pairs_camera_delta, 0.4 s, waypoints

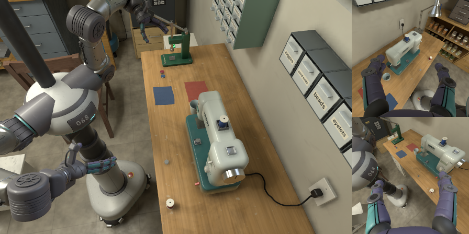R -194 89 544, 33 -28 90, 91 36 -22, 83, tips 0 -50 96, 8 49 97, -8 49 97. L -69 -291 802, 60 80 4, -70 55 -45, 79, tips 0 46 96, 8 -45 97, -8 -45 97. Camera 997, 0 -58 -81

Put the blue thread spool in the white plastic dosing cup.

R: position x=+0 y=+0 z=+0 | L: position x=+63 y=+71 z=-4 rotation rx=+2.9 ry=-6.5 rz=-2.7 grip=-24 thumb thumb_x=+0 thumb_y=-13 thumb_z=+0 index index_x=+0 index_y=+10 index_z=+0 middle middle_x=+0 middle_y=+10 middle_z=+0
